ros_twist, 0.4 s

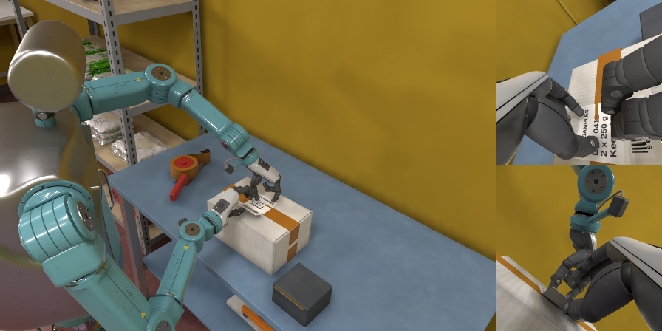R 514 42 933, 74 36 -57, 51 25 82, 30, tips 16 24 124, 21 69 125, 4 70 125. L 597 68 910, -1 0 -100, -87 49 1, 22, tips 15 -21 124, 15 -72 125, 7 -43 74. Base. Camera 156 -831 1707, 32 76 -56, 93 -38 2

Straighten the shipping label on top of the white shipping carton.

right_twist: {linear: {x: -0.015, y: -0.006, z: -0.001}, angular: {x: 0.00, y: 0.00, z: 0.00}}
right_gripper: {position: 0.030}
right_thumb: {thumb_x: 0.000, thumb_y: 0.000, thumb_z: 0.000}
right_index: {index_x: 0.000, index_y: 0.000, index_z: 0.000}
right_middle: {middle_x: 0.000, middle_y: 0.000, middle_z: 0.000}
left_twist: {linear: {x: 0.000, y: 0.000, z: 0.000}, angular: {x: 0.00, y: 0.00, z: 0.00}}
left_gripper: {position: 0.026}
left_thumb: {thumb_x: 0.000, thumb_y: 0.000, thumb_z: 0.000}
left_index: {index_x: 0.000, index_y: -0.002, index_z: -0.001}
left_middle: {middle_x: 0.000, middle_y: 0.000, middle_z: 0.000}
cmd_vel: {linear: {x: 0.000, y: 0.000}, angular: {z: 0.000}}
